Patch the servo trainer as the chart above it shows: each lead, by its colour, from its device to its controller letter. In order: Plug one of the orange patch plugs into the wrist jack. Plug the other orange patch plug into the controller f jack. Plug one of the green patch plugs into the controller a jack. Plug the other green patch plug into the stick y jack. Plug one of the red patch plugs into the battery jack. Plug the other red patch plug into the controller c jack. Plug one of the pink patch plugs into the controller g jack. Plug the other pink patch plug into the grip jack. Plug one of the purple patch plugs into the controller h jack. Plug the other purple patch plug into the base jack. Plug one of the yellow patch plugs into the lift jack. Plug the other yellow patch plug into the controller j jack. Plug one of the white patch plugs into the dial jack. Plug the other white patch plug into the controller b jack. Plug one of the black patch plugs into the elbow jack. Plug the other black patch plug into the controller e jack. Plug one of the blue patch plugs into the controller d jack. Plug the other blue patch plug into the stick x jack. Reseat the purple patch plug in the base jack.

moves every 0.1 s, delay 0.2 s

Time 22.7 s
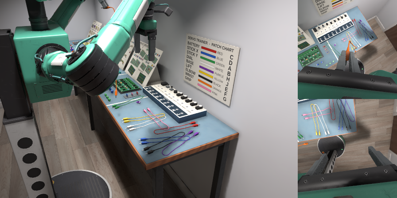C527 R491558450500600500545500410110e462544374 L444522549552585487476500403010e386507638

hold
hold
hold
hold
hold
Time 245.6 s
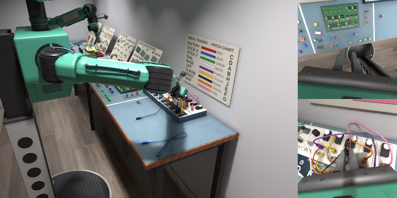C527 R548649547544571555579500438010e504575434 L411585636522597486511484402019e314563659

R499507499
R499509499
R499513499
R499515499
R499517499
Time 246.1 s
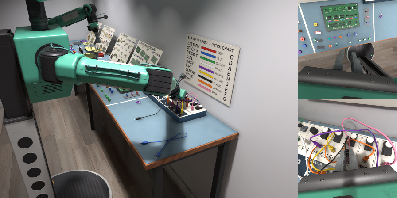C527 R548652547544570556579500438010e504577434 L411585636522597486511484402019e314563659

R500515499
R500513498
R499508498
R499504498
R499503498
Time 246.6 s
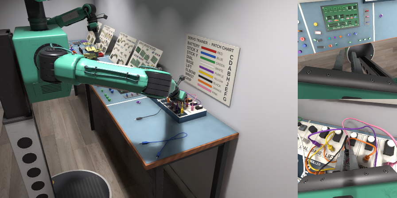C527 R548654548545569557579499438010e504579435 L411585636522597486511484402019e314563659

R499502498
hold
hold
hold
hold
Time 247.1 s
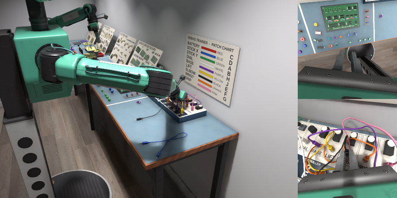C527 R548654548544570556579499438010e504578435 L411585636522597486511484402019e314563659

R499501498
R499501498500502501500
R499501498500512501500
R499501498500522501500e500515512
R499501499500527501500
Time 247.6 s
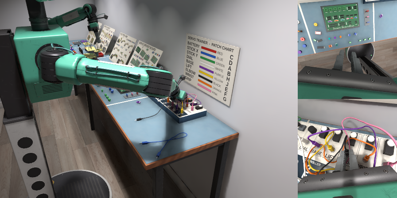C527 R548653548548570553575500433010e504580435 L411585636522597486511484402019e314563659

R498501499500528501500
R498501499500528501500
R498501499501526501500
R498501499501517501500
hold
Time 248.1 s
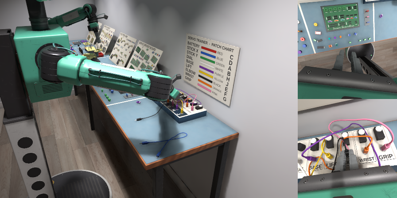C527 R548653547567570524535499406010e504586446 L411585636522597486511484402019e314563659

hold
hold
R498503499
R498505499
R498510499
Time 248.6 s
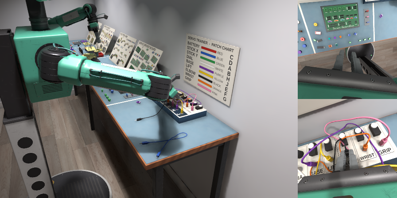C527 R548653547568570521529500404010e504587448 L411585636522597486511484402019e314563659

R498514499500500502500
R499514499
R499513499
R499508499
R499503499
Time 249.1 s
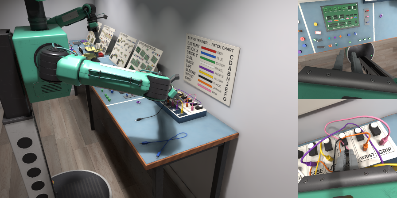C527 R548654547570569521529500404010e504588449 L411585635522597486511484402019e314563659

R499502499
hold
hold
hold
R499502499500500501515
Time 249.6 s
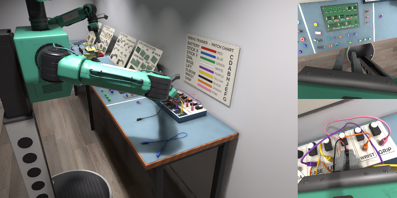C527 R548654547568570520529500404010e504588448 L411585636522597486511484402019e314563659

R499502499500500501509
hold
hold
R498497498
R494490497
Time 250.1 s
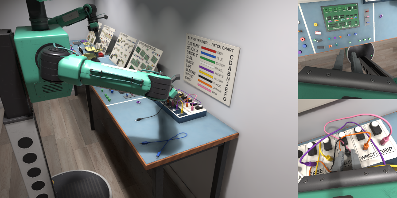C527 R548654547568571520529500404019e504588449 L411585636522597486511484402019e314563659

R489481495
R482470492500500501500
R475464489499500504500
R468461484496499513500
R462464481492498522500
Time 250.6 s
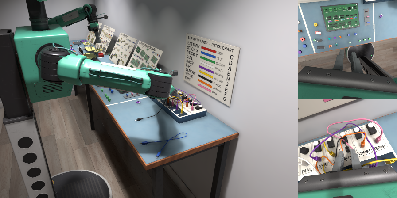C527 R541643545566572520529500404019e505582444 L411585636522597486511484402019e314563659

R462472480490497529500
R462483481489496532500
R462492480488496533500
R462498480488496533500
R462504480487496533500
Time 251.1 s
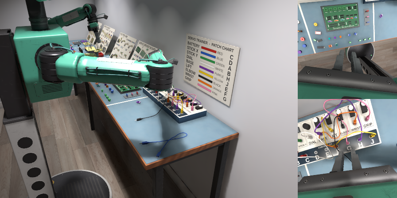C527 R521632535524597508534500406019e505572439 L411585636522597486511484402019e314563659

R462510480487496533500
R463516481486497533500
R465520482486497532500
R466525483485496531500
R469529484486496529500e498526523
